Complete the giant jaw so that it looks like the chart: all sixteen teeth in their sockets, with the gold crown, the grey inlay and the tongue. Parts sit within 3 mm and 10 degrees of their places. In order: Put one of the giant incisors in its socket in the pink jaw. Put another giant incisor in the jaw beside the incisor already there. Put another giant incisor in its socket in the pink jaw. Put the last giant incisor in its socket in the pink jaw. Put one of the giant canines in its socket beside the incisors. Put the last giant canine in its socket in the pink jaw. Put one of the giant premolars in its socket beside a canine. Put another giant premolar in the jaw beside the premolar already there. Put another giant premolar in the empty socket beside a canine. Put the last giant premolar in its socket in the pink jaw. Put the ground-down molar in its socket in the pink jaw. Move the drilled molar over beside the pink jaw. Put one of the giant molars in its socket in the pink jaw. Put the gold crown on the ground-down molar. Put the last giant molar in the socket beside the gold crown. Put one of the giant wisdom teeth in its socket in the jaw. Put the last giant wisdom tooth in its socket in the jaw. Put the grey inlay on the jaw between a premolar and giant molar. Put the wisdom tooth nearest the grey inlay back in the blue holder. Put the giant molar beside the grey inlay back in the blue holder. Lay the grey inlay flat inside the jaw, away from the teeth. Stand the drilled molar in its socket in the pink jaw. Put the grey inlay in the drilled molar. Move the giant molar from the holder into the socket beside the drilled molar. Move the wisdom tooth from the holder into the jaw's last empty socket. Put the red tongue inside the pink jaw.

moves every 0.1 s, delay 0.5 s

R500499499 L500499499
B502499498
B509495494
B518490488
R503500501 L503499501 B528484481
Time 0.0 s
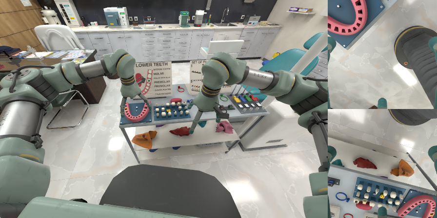C545 R543594330500600500401500512142t500418647i571541647m429541647e607545304 L463601357500600500599500489142t500582647i571459647m429459647e402545320 E506546

B536480475
B542475470
B547472467
B550470465
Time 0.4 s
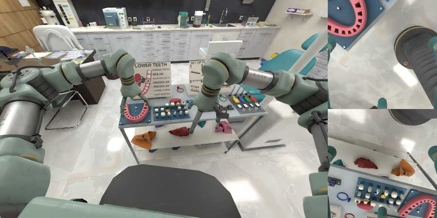C545 R543594330500600500401500512142t500418647i571541647m429541647e608545305 L463600358501600500599499489142t500582647i571459647m429459647e403545320 E506546

B551470464
B550471464
B548472466
B543475469
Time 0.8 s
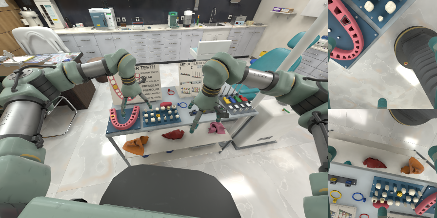C545 R543595330500600499401500512142t500418647i571541647m429541647e606545303 L463601357500600500599500489142t500582647i571459647m429459647e401545317 E506546

B537478474
B530483479
B521488485
B511494492
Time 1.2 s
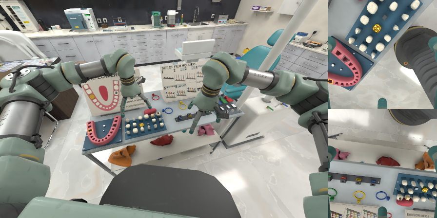C545 R543594329500600500401500511142t500418647i571541647m429541647e605545302 L463601357500600500599500489142t500582647i571459647m429459647e400545316 E506546

hold
hold
hold
hold
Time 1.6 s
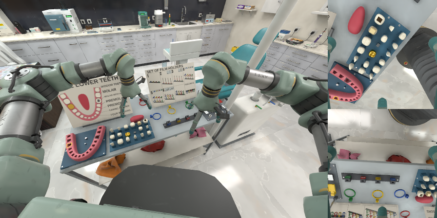C545 R542595329499600499401500511142t500418647i571541647m429541647e605545302 L462600356500600500599500489142t500582647i571459647m429459647e400544316 E506546

hold
hold
hold
hold
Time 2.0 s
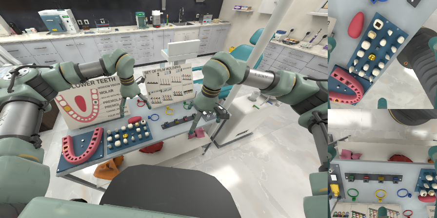C545 R542594329500600500401500511142t500418647i571541647m429541647e607545304 L462600356500600500599500489142t500582647i571459647m429459647e402545319 E506546

L499498497
hold
hold
hold
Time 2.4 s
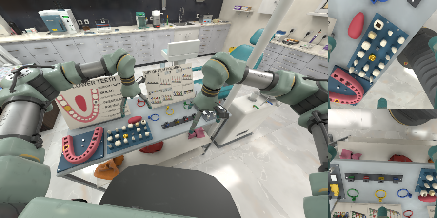C545 R543595330500600499401500512142t500418647i571541647m429541647e607545303 L463601357500600500599500489142t500582647i571459647m429459647e402545319 E506546

hold
E503500
E520500
E550500
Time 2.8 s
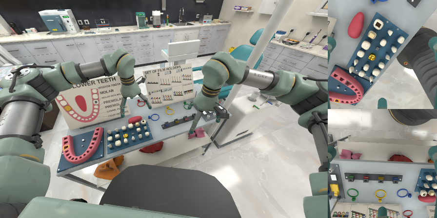C545 R543594329500600500401500511142t500418647i571541647m429541647e607545304 L463600357500600500599500489142t500582647i571459647m429459647e403545320 E506546

E587500
E618500
E635500
E635500
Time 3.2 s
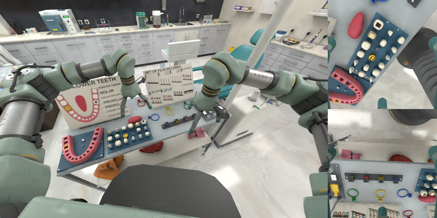C545 R543594329500600500401500512142t500418647i571541647m429541647e607545303 L463601357500600500599500489142t500582647i571459647m429459647e403545320 E506546

E617500
E584500
hold
hold
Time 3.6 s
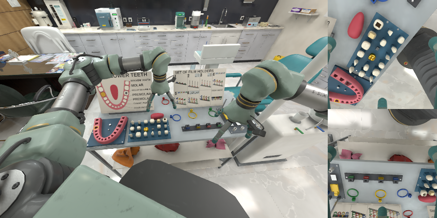C545 R573594310500600500410500544142t500418647i571541647m429541647e625545265 L506601362500600500590500457142t500582647i571459647m429459647e437545347 E525546

hold
hold
hold
hold
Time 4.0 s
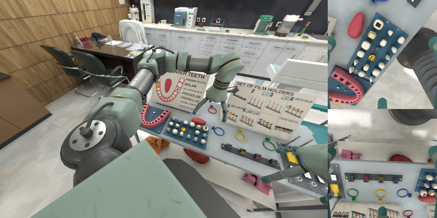C545 R601594270500600500439500579142t500418647i571541647m429541647e627545206 L564601346500600500561500421142t500582647i571459647m429459647e496545364 E552546

hold
L500500503500497500500t500492500i493504500m507504500
L501503507500493500500t500488500i489506500m511506500
L502506512500488500500t500489500i490506500m510506500
L502508516500485500500i501500500m499500500
L503509519500483500500t500494502i490506502m510506502
L503510520500482500500t500503500i497502500m503502500
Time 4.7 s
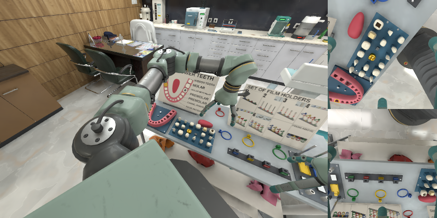C545 R602594265500600500443500582142t500418647i571541647m429541647e626545200 L570601343500600500558500418142t500582647i571459647m429459647e502545364 E554546

L503510519501482500500t500500499i498501499m502501499
L503509518501483500500t500499499i501499499m499499499
L503508516501485500500t500488501i486508501m514508501
L503507514500486500500t500498500i500500499m500500499
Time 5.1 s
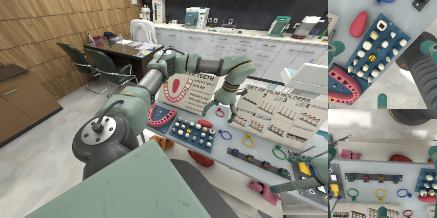C545 R602594265500600500443500582142t500418647i571541647m429541647e626545200 L570602346500600500565500424124t500570647i561465647m439465647e502546364 E554546

L502506513500488500500
L502505511500490500500i507496499m493496499
L501503507501493500500
L500501503
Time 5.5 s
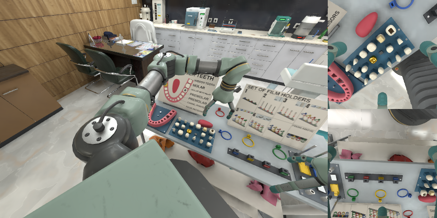C545 R602594265500600500443500582142t500418647i571541647m429541647e626545200 L571606353500600500579500438119t500569647i558467647m442467647e502548364 E554546

hold
hold
hold
hold
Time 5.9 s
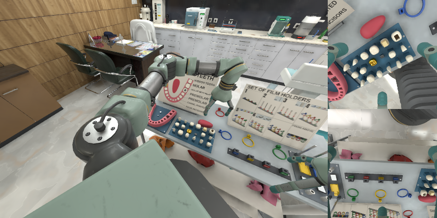C545 R602594265500600500443500582142t500418647i571541647m429541647e626545200 L572608357500600500586500450115t500566647i557467647m443467647e502550364 E554546

hold
L499497498
hold
hold
hold
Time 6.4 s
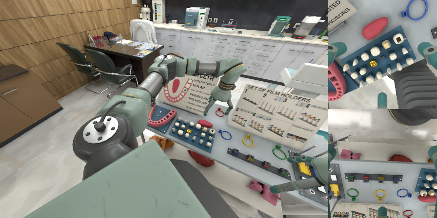C545 R602594265500600500443500582142t500418647i571541647m429541647e626545200 L573609359500600500588501453117t500566647i558467647m442467647e502550364 E554546

L499498498
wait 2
L499501497t500494500i498501500m502501500
L499503496t500486500i490505500m510505500
L499506494i490506500m510506500
L499508493t500493500i490506500m510506500
L500510491t500498500i490506500m510506500
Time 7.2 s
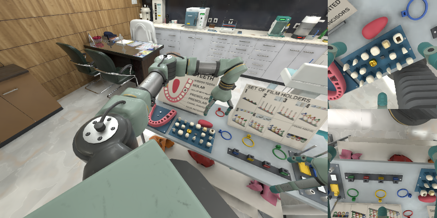C545 R602594265500600500443500582142t500418647i571541647m429541647e626545200 L573608358500600500588501453117t500566647i558467647m442467647e502550364 E554546

L500512490t500498500i490506500m510506500
L500513489500500499500t500496500i490506500m510506500
L500514488t500493500i490506500m510506500
L500516487t500490500i489506500m511506500
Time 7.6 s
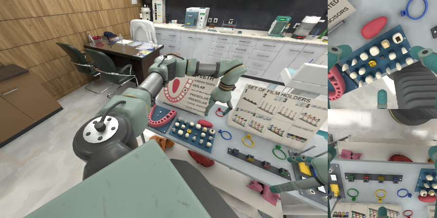C545 R602594265500600500443500582142t500418647i571541647m429541647e626545200 L573610357500600500588501453096t500554647i549471647m451471647e502551364 E554546

L500517487t500488500i489506500m511506500
L500517486t500488500i489506500m511506500
L500518486t500487500i489506500m511506500
L500517486t500487500i490506500m510506500
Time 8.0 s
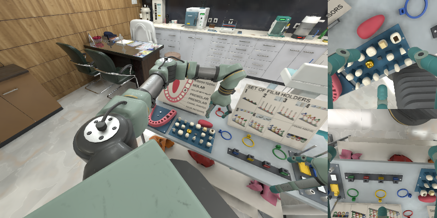C545 R602594265500600500443500582142t500418647i571541647m429541647e626545200 L573614355500600500588500453077t500551647i538478647m462478647e503553363 E554546

L500518486t500487500i495503500m505503500
L500517487t500496499i498502499m502502499
L500517486t500491496i488507494m512507494
L500517486t500496500i498501500m502501500
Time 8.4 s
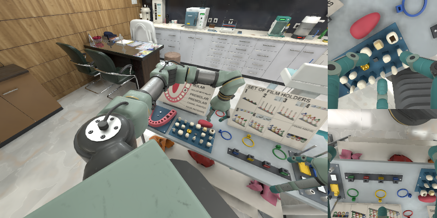C545 R602594265500600500443500582142t500418647i571541647m429541647e626545200 L573619351500600500588500453048t500537647i526485647m474485647e503557363 E554546

L500517486t500493498i493504497m507504497
L500517487t500487495i486508492m514508492
L500517488t500500501i503498502m497498502
L500516488i507496504m493496504
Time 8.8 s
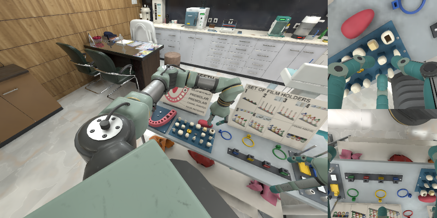C545 R602594265500600500443500582142t500418647i571541647m429541647e626545200 L573625347500600500588500453029t500524646i519489647m481489647e504561362 E554546

L500516489
L499515490
L499514491
L499514491
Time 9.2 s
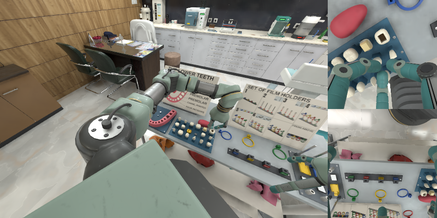C545 R602594265500600500443500582142t500418647i571541647m429541647e626545200 L573631343500600500588500453003t500513643i507496641m493496641e505565361 E554546

L500513492
L500513493
L500513494e503514495
L499512494
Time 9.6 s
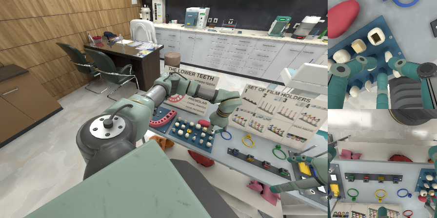C545 R602594265500600500443500582142t500418647i571541647m429541647e626545200 L574636340500600500588500453022t500519646i516491647m484491647e506568360 E554546

L499511495
L499510496
L499509497
L500509498
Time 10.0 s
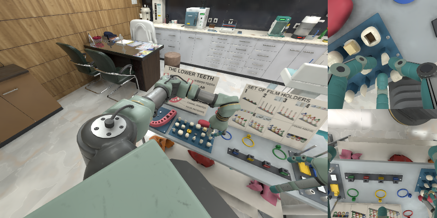C545 R602594265500600500443500582142t500418647i571541647m429541647e626545200 L574641338500600500588500453022t500519647i516491647m484491647e507571359 E554546

L499508498
L500508498
L499506498
L499506498
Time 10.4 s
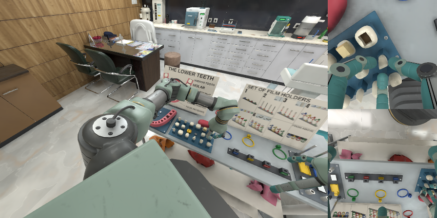C545 R602594265500600500443500582142t500418647i571541647m429541647e626545200 L574644337500600500588500453022t500519647i516491647m484491647e507574358 E554546

L499504499
L499503499
hold
hold
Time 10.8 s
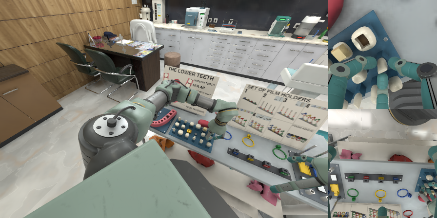C545 R602594265500600500443500582142t500418647i571541647m429541647e626545200 L574647336500600500588500453022t500519647i516491647m484491647e507576358 E554546

hold
hold
Lt500495500i496502500m504502500
hold
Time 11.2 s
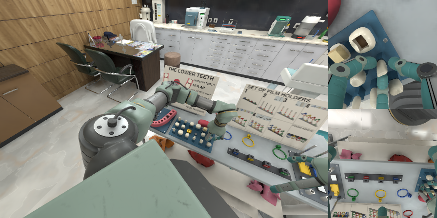C545 R602594265500600500443500582142t500418647i571541647m429541647e626545200 L574649336500600500588500453022t500519647i516491647m484491647e507577357 E554546

Lt500495500i495503500m505503500
L499499500t500495500i495503500m505503500
Lt500495500i499500500m505503500
Lt500499499i497502499m502501499
Lt500495497i492505496m507504496
Lt500491495i487508493m511507493
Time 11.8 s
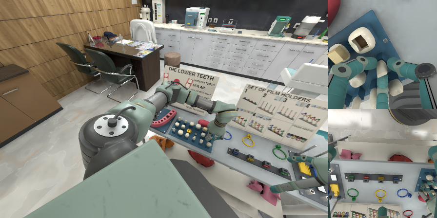C545 R602594265500600500443500582142t500418647i571541647m429541647e626545200 L574649336500600500588500453016t500516647i514492647m486492647e507578357 E554546

L499490499t500492496i489506494m510506494
L499473499
L490458502
L472451509500501500500i490506494
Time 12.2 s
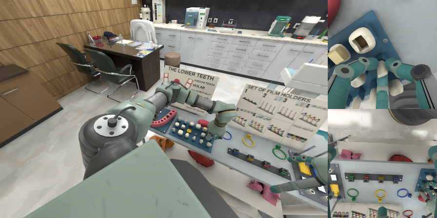C545 R602594266500600500443500582142t500418647i571541647m429541647e626545200 L574649336500600500588500453012t500513648i513492648m489493648e507578357 E554546

L450458516500503500500
L432473522499504500500
L422486525499505500500t500492496i489507494m511506494
L417495527499505501500t500490495i487507492m512507492
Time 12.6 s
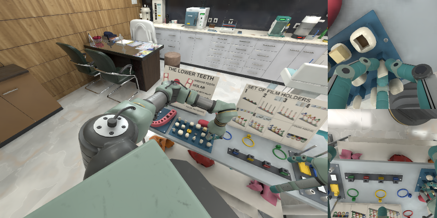C545 R602594265500600500443500582142t500418647i571541647m429541647e626545200 L574648336500600500588500453010t500513646i512493647m489494647e507576357 E554546

L416498527500505501500t500492496i489507494m510506494
L416499527500505501500t500493497i490506495m509505495
L417499526500505501500
L417499526500505500500i490506494
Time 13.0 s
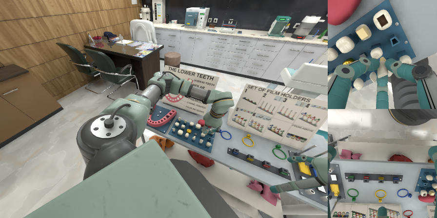C545 R602594265500600500443500582142t500418647i571541647m429541647e626545200 L562634340501600500587500451010t500513646i512493647m489494647e496568364 E554546

L417499526500505500500
L416499526500504500500
L418498526500504501500
L420498525500504501500
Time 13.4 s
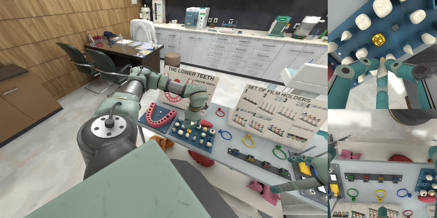C545 R603594265500600500443500582142t500418647i571541647m429541647e626545200 L537634349500600500584500446010t500513646i512493647m489494646e470564367 E554546

L426499523500504501500
L433502521500504500500
L447507516500503500500
L462513511
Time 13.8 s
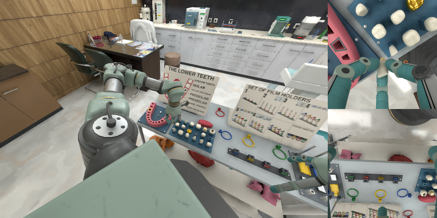C545 R603594266500600500443500582142t500418647i571541647m429541647e626545200 L512634358501600500581499442010t500513647i512494647m489494646e443558363 E554546

L478514507501502500500m508506495
L489511503
hold
hold
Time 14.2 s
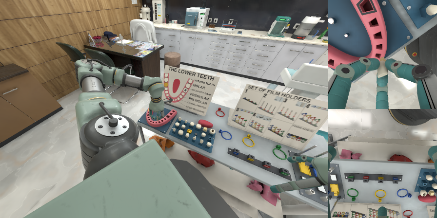C545 R603594266500600500443500582142t500418647i571541647m429541647e627545200 L489634366500600499579500438010t500513647i512494647m489494646e423551354 E554546

hold
hold
L499501498502498500500
L499505497503497500500
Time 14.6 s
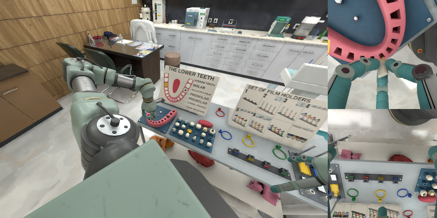C545 R603594266500600500443500582142t500418647i571541647m429541647e627545200 L479638369500600500577500437010t500513647i512494647m489494646e418548350 E554546

L499509497503497499500
L499513497
L499514498
L500514499501499500500
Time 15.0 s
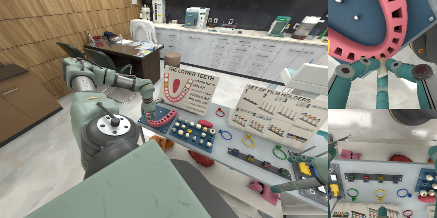C545 R603594266500600500443500582142t500418647i571541647m429541647e627545200 L479639369500600500577500436010t500513647i512494647m489494646e418548350 E554546

L500512498
L500509498
L500505498
hold
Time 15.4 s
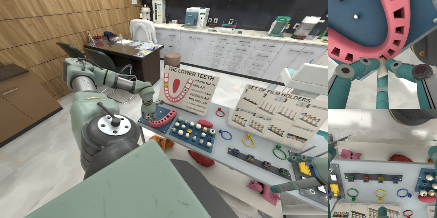C545 R603594266500600500443500582142t500418647i571541647m429541647e627545200 L478642369501600503579501438010t500513647i512494647m489494646e418549350 E554546

hold
hold
Lt500494497i493504496m506505496
L499498499t500498499i497501499m502502499
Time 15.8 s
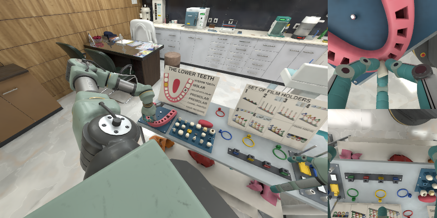C545 R603594266500600500443500582142t500418647i571541647m429541647e627545200 L479646369501600503579501439010t500513647i512494647m489494646e420550351 E554546

L499497499t500501500i501500500m499500500
L500493499t500502500i502499500m498499500
L504478499t500503500i503498500m497498500
L512464499t500504500i503498500m496498500
L534460499i503498500m496498500
L558468498499500500500
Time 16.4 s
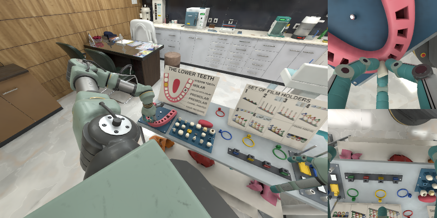C545 R603594266500600500443500582142t500418647i571541647m429541647e627545200 L479647369501600503579501439011t500514647i512493647m489494646e420550352 E554546

L579480498
L590490498498500501500e574529538
L593495499e583527535
L593498498e589521530
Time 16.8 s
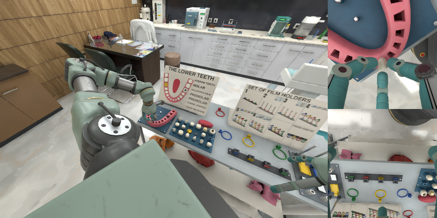C545 R603594266500600500443500582142t500418647i571541647m429541647e627545200 L480640369501600503579501439019t500518647i515491647m485492647e419549351 E554546

L591501498499501500500e588521522
L586506497499501500500e586519515
L569518497
L548532497
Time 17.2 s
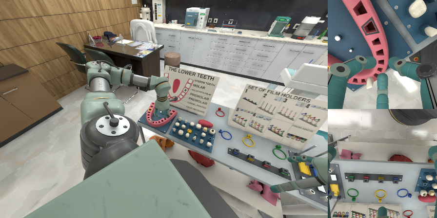C545 R603594266500600500443500582142t500418647i571541647m429541647e627545200 L503634369501600502579501439022t500519647i517491647m483491646e432555359 E554546

L526539498
L511537499
L503524499
L500512499
